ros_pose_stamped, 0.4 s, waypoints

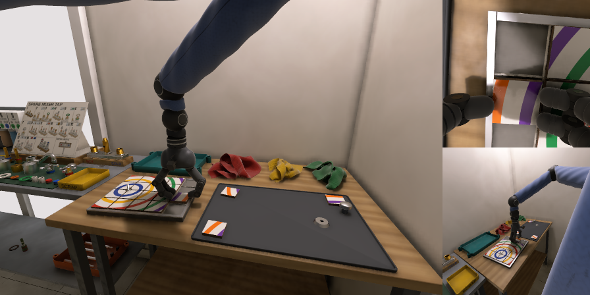R 658 -108 28, 0 0 -100, -45 89 0, 47, tips 0 -36 159, 15 34 160, -15 33 160. Base. Camera 225 -571 390, 79 54 -29, 56 -83 -1
pose: {position: {x: 0.6579, y: -0.1076, z: 0.0284}, orientation: {x: 0.234, y: -0.972, z: 0.001, w: 0.002}}
gripper: {position: 0.0466}
thumb: {thumb_x: 0.0000, thumb_y: -0.0356, thumb_z: 0.1594}
index: {index_x: 0.0152, index_y: 0.0336, index_z: 0.1598}
middle: {middle_x: -0.0152, middle_y: 0.0335, middle_z: 0.1599}
base: {forward: 0.0000, left: 0.0000, turn_left: 0.000}

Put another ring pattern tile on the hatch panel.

pose: {position: {x: 0.6599, y: -0.1099, z: 0.0503}, orientation: {x: 0.234, y: -0.972, z: 0.001, w: 0.002}}
gripper: {position: 0.0498}
thumb: {thumb_x: 0.0000, thumb_y: -0.0370, thumb_z: 0.1609}
index: {index_x: 0.0152, index_y: 0.0356, index_z: 0.1614}
middle: {middle_x: -0.0152, middle_y: 0.0355, middle_z: 0.1614}
